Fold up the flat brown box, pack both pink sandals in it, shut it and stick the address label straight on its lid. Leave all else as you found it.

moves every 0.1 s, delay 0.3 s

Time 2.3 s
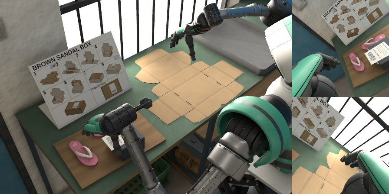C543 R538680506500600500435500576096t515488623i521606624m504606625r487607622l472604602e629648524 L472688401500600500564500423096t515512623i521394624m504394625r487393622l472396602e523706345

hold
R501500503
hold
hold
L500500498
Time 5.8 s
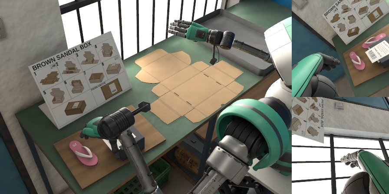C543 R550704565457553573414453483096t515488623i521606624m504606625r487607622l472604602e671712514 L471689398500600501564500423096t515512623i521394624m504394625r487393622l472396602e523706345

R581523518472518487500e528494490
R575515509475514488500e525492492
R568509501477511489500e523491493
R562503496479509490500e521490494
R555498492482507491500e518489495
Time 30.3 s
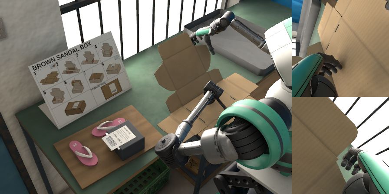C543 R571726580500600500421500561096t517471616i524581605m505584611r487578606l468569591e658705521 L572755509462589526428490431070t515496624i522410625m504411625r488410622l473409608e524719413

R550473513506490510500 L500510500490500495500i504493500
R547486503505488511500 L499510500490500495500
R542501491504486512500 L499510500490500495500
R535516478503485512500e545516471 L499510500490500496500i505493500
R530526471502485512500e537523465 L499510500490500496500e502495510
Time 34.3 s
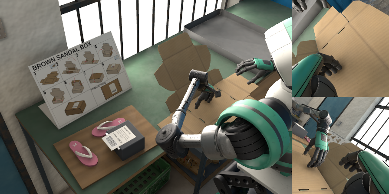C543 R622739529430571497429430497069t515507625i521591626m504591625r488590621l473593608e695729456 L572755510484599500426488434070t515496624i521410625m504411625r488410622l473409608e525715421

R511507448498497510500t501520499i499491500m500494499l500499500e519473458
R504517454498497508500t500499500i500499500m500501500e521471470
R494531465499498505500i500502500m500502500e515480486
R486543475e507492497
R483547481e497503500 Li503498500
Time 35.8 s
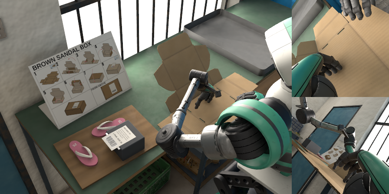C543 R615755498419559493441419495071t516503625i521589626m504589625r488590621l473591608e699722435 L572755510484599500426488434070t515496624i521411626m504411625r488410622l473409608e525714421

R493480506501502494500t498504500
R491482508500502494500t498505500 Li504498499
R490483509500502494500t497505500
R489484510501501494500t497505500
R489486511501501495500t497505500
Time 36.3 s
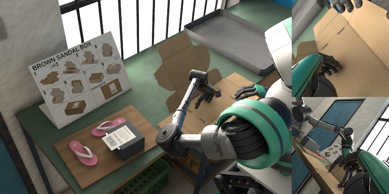C543 R612745500425566495434425496072t516502624i521589626m504589625r488590621l473591608e703718435 L572756510484599500426488434070t515496624i521410625m504411625r488410622l473409608e525714421

R488488513500502498500 Li503498501
R488490514t497506500 Li503499501
R488492515501502500500
R487495516t497507500 Li503499501
R486497516501502500500t497508501
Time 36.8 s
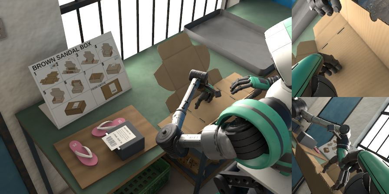C543 R607739505429571497429429498072t516502624i521589626m504589625r488590621l473591608e705719441 L572756510484599500426488434070t515496624i521410625m504411625r488410622l473409608e525715421

R486499516500501500500 Li503499501
R487502516
R487505516
R487508516t496507500
R489508514
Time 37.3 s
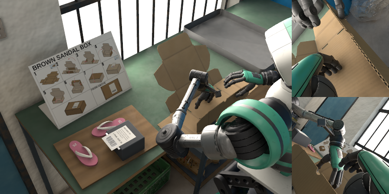C543 R601738513429571499429429500070t516504625i521589626m504589625r488590621l473591608e702723452 L572756510484599500426488434070t515496624i521411625m504411625r488410622l473409608e525714421

R492508510 Li504499501
R495506507t496503499
Rt496501499
Rt496500499
R499502501t496499500
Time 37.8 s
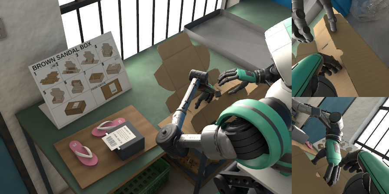C543 R596740518429571499429429500065t515509625i521589626m504589625r488590621l473591608e699726458 L572755510484599500426488434069t515496624i521411626m504411625r488410622l473409608e525714421

Rt496498500
Rt496497500
Rt496497500 Li504499500
Rt496496500
Rt496495500
Rt496495499
Rt496494499
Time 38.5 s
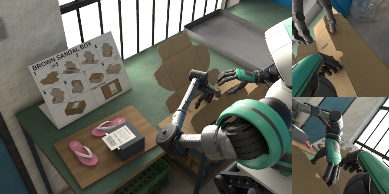C543 R596740519429571499429429500066t515508625i521589626m504589625r488590621l473591608e699727458 L572755510484599500426488434070t515496624i521410626m504411625r488410622l473409608e525714421

Rt496494499
Rt496493499
hold
Rt497493499
R504501498 Li503500500
R509496492t497493500
R513493486
R514493484
R515496483t499500500
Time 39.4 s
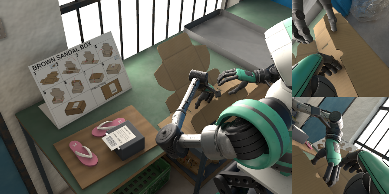C543 R597740517429571499429429500072t513502624i521589626m504589625r488590621l473591608e700726457 L572756510485599500426488434070t515496624i521411625m504411625r488410622l473409608e525715421

R515499483500499500500t500501500
R515503482500498500500t500503500
R515506483t501503500
R521506492499498500500t501503500
R533505509499498500500t502502500
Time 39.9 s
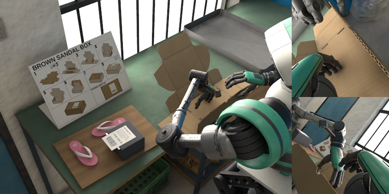C543 R604738510429571499429429499074t513500624i521589626m504589625r488590621l473591608e703722447 L572756510484599500426488434070t515496624i521411625m504411625r488410622l473409608e525715421

R543504523500496498500t501502500e510493512
R546504529501492495500t501501500e515492528
R544504531502488492500e516491539
R543504532502486490500e515489545
R542503532503485489500e513486547
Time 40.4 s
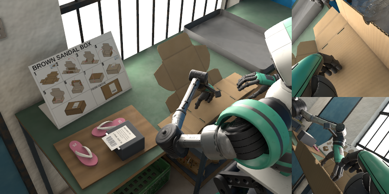C543 R619740511430572496428430496070t515504624i521589626m504589625r488590621l473591608e705719442 L572756510484599500426488434070t515496624i521410625m504411625r488410622l473409608e525714421

R543503532503485488500e511483547 Li503500501
R543503532503485488500e508481547
R543504532503485488500e506478546
R533503526502488490500
R517501514501493494500
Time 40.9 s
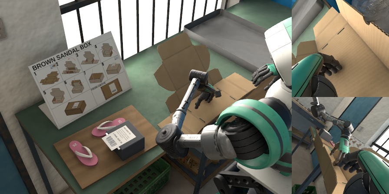C543 R644742527448584483421446472070t515504624i521589626m504589625r488590621l473591608e713711468 L572756510484599500426488434070t515496624i521411625m504411625r488410622l473409608e525715421

hold
hold
R500500501
Rt505503501i500504499m500501500
Rt529518500i501518496m500511501r500504500l500501500
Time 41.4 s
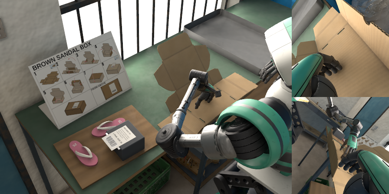C543 R654743533458588480420453462070t515504624i521589626m504589625r488590621l473591608e714706477 L572755510485599500426488434069t515496624i521411625m504411625r488410622l473409608e525715421

Rt551543488i503534489m500532498r499514499l497507497
Rt549565469i505542478m500546490r497535491l493518491
Rt518574456i504530480m500543481r496541483l491522485
Rt489558461i502516487m500529480r497531483l491522481
Rt481531480i501508492r498515489
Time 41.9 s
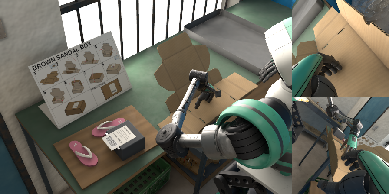C543 R654743533458588480420453462063t568545613i524624614m504623623r486609620l469600605e714706477 L572755510485599500426488434069t515496624i521411626m504411625r488410622l473409608e525714421

Rt489510495i501503497m501504496
Rt496497506i501494506m501481514r500492506l499503497 Li503499500
Rt493489514i502481516m501424519r503451519l502479513
Rt484483516i502477517m501395481r506408495l511436510
Rt475484512i502483511m501421444r506415453l517421476
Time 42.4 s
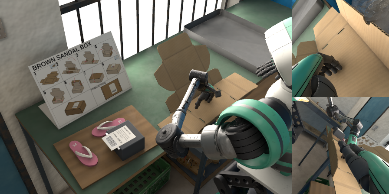C543 R654743533458588480420453462029t559602576i527641599m504650605r483639603l461620589e714706477 L572755510484599500426488434069t515496624i521411625m504411625r488410622l473409608e525714421

Rt478491505i501490505m501469448r503454443l512447451
hold
Rt495493495i499494503m500500493r501500490 Li503499501
Rm500501495r500501494l501501496
R498510504501498498500
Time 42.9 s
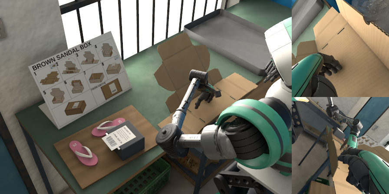C543 R654743533458588480420453462000t532588599i529615619m506540570r490536567l477536563e714706477 L572756510484599500426488434070t515496624i521411625m504411625r488410622l473409608e525715421

R494526509503493494500t500497500
R490539514505489491500
R488543515506488490500t500499500
R482535505506491492500e490497522
R473520488504495495500
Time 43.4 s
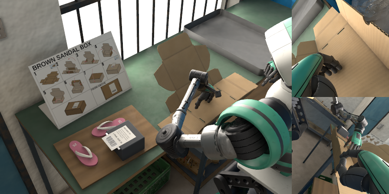C543 R652752536466592479421460454000t533578594i528610621m506540564r490537559l478538555e712705484 L572755510484599500426488434070t515496624i521411626m504411625r488410622l473409608e525714421

R471505484502498498500
R477496497502499499500 Li503499500
R483491512502500498500
R485490516503501496500
R483489514504501494500
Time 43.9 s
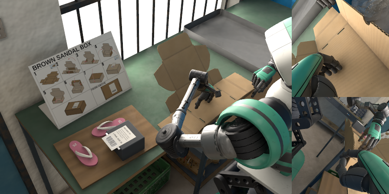C543 R641761534476595482423470444000t533578594i528610621m506540564r490537559l478538555e708705490 L572755510484599500426488434070t515496624i521410626m504411625r488410622l473409608e525714421

R481488511505500494500
R480488508505500494500
R478489505505500494500
R477491502505498494500e493492515
R476493500504496495500i500501500e491494515
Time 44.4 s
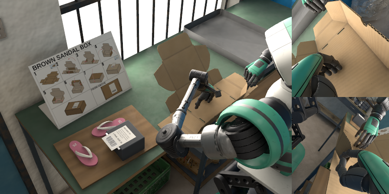C543 R632756541485598489420481442000t533578594i529609621m506540564r490537559l478538555e705702498 L572756510484599500426488434069t515496624i521411625m504411625r488410622l473409608e525714421

R477496497504496495500
R477497494504495495500
R478499490504494496500
R478500488504494497500i499502499
R481502485504494497500
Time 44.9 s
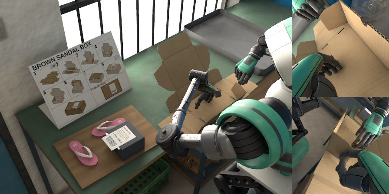C543 R621753541496600496423494436000t533578594i529609622m506540564r490537559l478538555e700701505 L572756510484599500426488434069t515496624i521411625m504411625r488410622l473409608e525715421

R484502482503493496500
R488503480503493496500i500502499
R492503478504493497500
R495504479503494497500
R498503484502495498500
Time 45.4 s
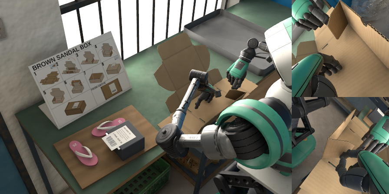C543 R612754533503600502431504428000t533578594i528610621m506540564r490537559l478538555e695704508 L572756510484599500426488434069t515496624i521411625m504411625r488410622l473409608e525715421

R500502491502497499500i501501499 Li504499501
hold
hold
Ri501500500 Li503499501
hold
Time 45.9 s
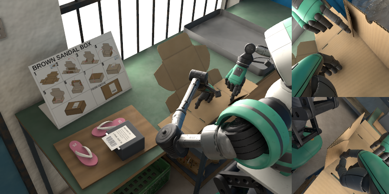C543 R611755526505600507437509423000t533578594i528610621m506540564r490537559l478538555e695704507 L572755510485599500426488434069t515496624i521411625m504411625r488410622l473409608e525715421

hold
Ri501499501
Li503499500
Ri501500501
Li503498499
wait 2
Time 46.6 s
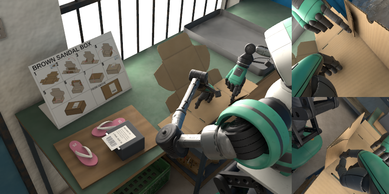C543 R611755526505600507436509423000t533578594i529610622m506540564r490537559l478538555e696704507 L572755510485599500426488434069t515496624i521411626m504411625r488410622l473409608e525715421

Ri500499500
Li503499501
Ri500500499
Ri500502499
hold
hold
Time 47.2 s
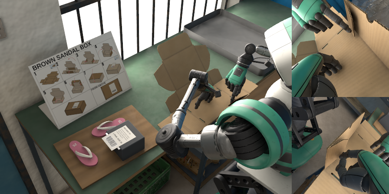C543 R611755526505600507437509423000t533578594i529609622m506540564r490537559l478538555e696704507 L572756510484599500426488434070t515496624i521410625m504411625r488410622l473409608e525715421

hold
R499499500
hold
Ri501500499 Li502499501
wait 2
Li503499500
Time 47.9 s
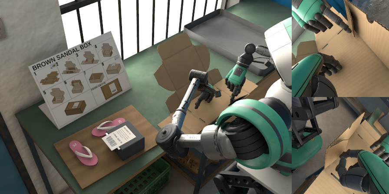C543 R611754526505600507437509423000t533578594i529610621m506540564r490537559l478538555e695704507 L572756510484599500426488434070t515496624i521411625m504411625r488410622l473409608e525715421

R501500503499500500500i501501500
R501499512498503501500
R502497522496506503500
R507496527495508504500i500499501
R512496526495508505500
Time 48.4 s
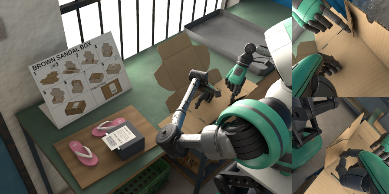C543 R611754528505600506435508424000t533578594i529611620m506540564r490537559l478538555e695704507 L572756510485599500426488434070t515496624i521411625m504411625r488410622l473409608e525715421

R517497523496508504500i499499501
R521498520496508504500
R526501520495510506500
R529503521494511508500
R527504522494512509500
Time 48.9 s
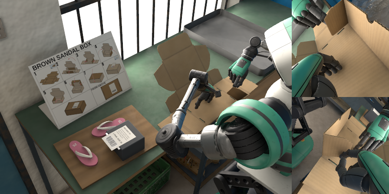C543 R618752539498600498425497434000t533578594i529610622m506540564r490537559l478538555e698701506 L572756510485599500426488434070t515496624i521411625m504411625r488410622l473409608e525715421

R520503523494512509500
R516504523494512509500
R513503521495511508500
R509502513497508505500
R503501505
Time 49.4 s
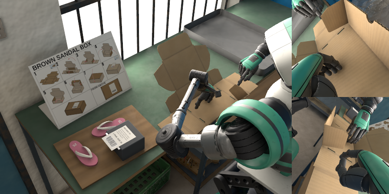C543 R629753548482598490416480450000t533578594i529610622m506540564r490537559l478538555e703701502 L572756510484599500426488434070t515496624i521411625m504411625r488410622l473409608e525715421

hold
hold
R492501518499503502500
R484503536497506505500
R479503546497508507500
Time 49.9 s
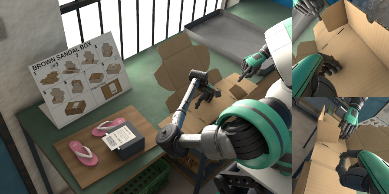C543 R632754553475596488413472459000t533578594i529610622m506540564r490537559l478538555e702704500 L572756510485599500426488434070t515496624i521411625m504411625r488410622l473409608e525715421

R479504545498508506500
R478506542498508506500 Li504499500
R475509537499507505500
R469516521
R467518504
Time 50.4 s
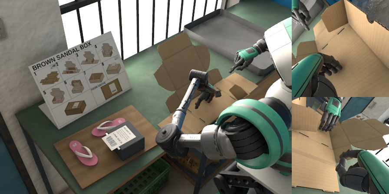C543 R623755570465593487412463469000t533578594i529610622m506540564r490537559l478538555e688708509 L572756510484599500426488434069t515496624i521411625m504411625r488410622l473409608e525715421

R477510490500501499500
R492496483501502498500 Li503499501
R503489480501504497500e537502483
R506487480501505496500i501501499 L501510496
R504488478501505495500i502501499
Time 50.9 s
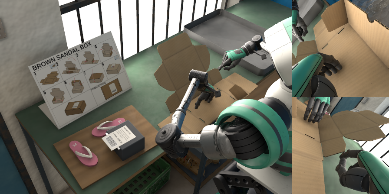C543 R610761575462592488412460474000t533578594i529610622m506540564r490537559l478538555e673711515 L572756510485599500426488434070t515496624i522410625m504411625r488410622l473409608e525715421

R502489477501505495500i503503499
R500490476501505495500i503504498 Li502497500
R500490478501505494500
R499491478501506494500
R498492478501506494500
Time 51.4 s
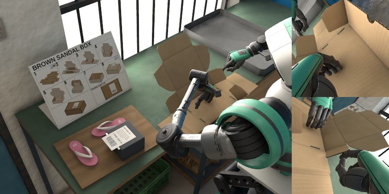C543 R613754564469595494407469483000t533578594i529610622m506540564r490537559l478538555e693709505 L572756510485599500426488434069t515496624i521411625m504411625r488410622l473409608e525714421

R497494477501506494500i501500500
R495495477501506494500
R492497477500506494500e513483498
R490499477500506493500i500500501 Li502498501
R488501478500506493500
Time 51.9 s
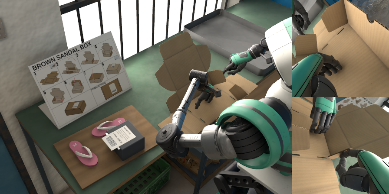C543 R612750553478598498403478492000t533578594i529610621m506540564r490537559l478538555e703703501 L572756510484599499426488434069t515496624i521411625m504411625r488410622l473409608e525714421

R486503480500506493500
R483505483499507492500i501501499 Li503497500
R481506487499507492500i501500499
R480507492500508493500i501502499
R480509495500508495500i500501500
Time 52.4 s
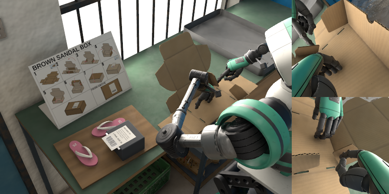C543 R606751542492600500400492504000t533578594i529610622m506540564r490537559l478538555e706694503 L572755510484599500426488434069t515496624i521411626m504411625r488410622l473409608e525714421

R484509497500506497500
R489507499500504499500
R494504501
Ri500501499
hold
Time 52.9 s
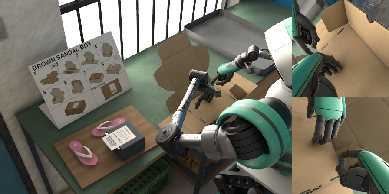C543 R598755539500600500401500515000t533578594i529610622m506540564r490537559l478538555e699701505 L572755510484599500426488434069t515496624i521411625m504411625r488410622l473409608e525714421

hold
Li502497500
hold
Ri499501500
hold
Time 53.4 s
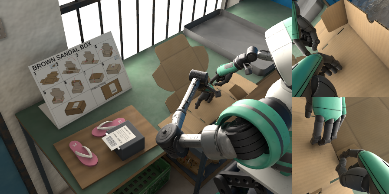C543 R597755539500600500401500516000t533578594i529610621m506540564r490537559l478538555e699702505 L572755510484599500426488434069t515496624i521411625m504411625r488410622l473409608e525714421

hold
hold
hold
hold
hold
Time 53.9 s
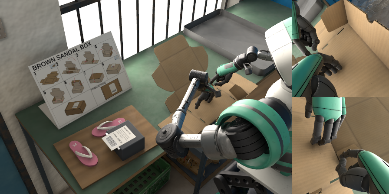C543 R597755539500600500401500516000t533578594i529610621m506540564r490537559l478538555e699702505 L572756510484599499426488434069t515496624i521411625m504411625r488410622l473409608e525714421

hold
R502500501
R510495502500497501500 Li503497501
R519490504500493503500i500499500
R524489508500490506500
R524492514500490508500
R521495520500491509500
R520497525499491510500
R524502530498490511500
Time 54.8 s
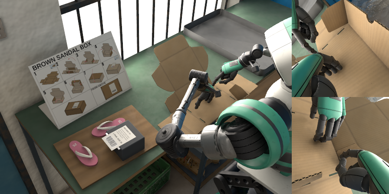C543 R604751541494600501400494506000t533578594i528609621m506540564r490537559l478538555e706691504 L572755510485599500426488434069t515496624i521411626m504411625r488410622l473409608e525714421

R531508533498488512500 Li502496499
R539513528498487513500e492525493
R541515519498487512500e492519495
R528511510499491507500e495510498
R511505504
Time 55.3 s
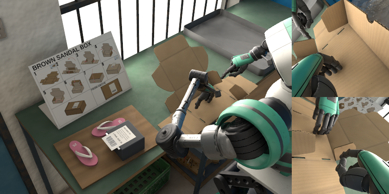C543 R617752554475597496404475488000t533578594i529609621m506540564r490537559l478538555e705701499 L572756510485599500426488434070t515496624i521411625m504411625r488410622l473409608e525715421

hold
R499501500500500499500
R502502498500501501500 Li503497501
R516507488499506505500e510516472
R533512477499511509500e517524448
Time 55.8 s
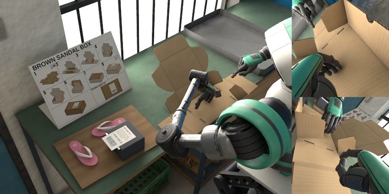C543 R626755557467594492408466479000t533578594i529609621m506540564r490537559l478538555e704703499 L572756510484599499426488434070t515496624i521410625m504411625r488410622l473409608e525715421

R544516471499514512500e519523434
R546515470499515512500e515516434 Li502496500
R546516470499515512500e508514436
R543518471499515512500e501513441
R532530477499513513500e490517458
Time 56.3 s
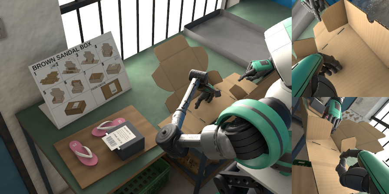C543 R637759549456590497411456491000t533578594i529609621m506540564r490537559l478538555e709710482 L572755510485599499426488434069t515496624i521411626m504411625r488410622l473409608e525714421

R518542486500510512500
R497540502501509509500
R483528514501508506500
R482504517500503503500
R489483514500497500500
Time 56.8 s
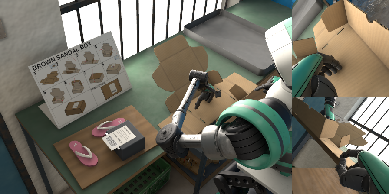C543 R654771537438578509423437511000t533578594i529609621m506540564r490537559l478538555e707719457 L572755510484599500426488434070t515496624i521410625m504411625r488410622l473409608e525714421

R493471513500491498500
R491469515499488496500i499503499e513485528
R488468516499486494500i498505499
R488469513499486492500i498503499
R492468510500486491500i499504499
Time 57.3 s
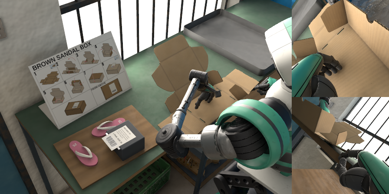C543 R648770544435575509426434510000t533578594i530606622m506540564r490537559l478538555e704721466 L572755510484599500426488434070t515496624i521411625m504411625r488410622l473409608e525714421

R496467507500487492500
R496466505500487492500
R494467504501487492500e507478524
R490468501502487492500e506478523
R486471497502487493500i501501500e503479522
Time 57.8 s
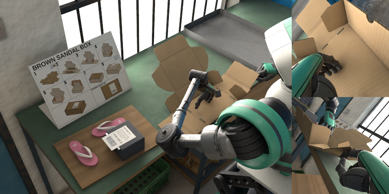C543 R644754548445583494417445491000t533578594i528611621m506540564r490537559l478538555e709712480 L572755510484599499426488434069t515496624i521411625m504411625r488410622l473409608e525715421

R481473494502487492500
R479476492502487492500i501502499
R477479488502488492500i501501499
R476481486503491493500
R475485483503495494500
